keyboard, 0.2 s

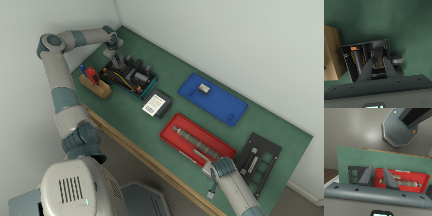R 148 1114 187, 0 100 0, -78 0 63, 40. L -346 1237 921, 0 100 0, 55 0 84, 39. Base. Camera 1297, -6 89 44, 100 7 0

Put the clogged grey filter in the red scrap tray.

L> r18 s1 x4
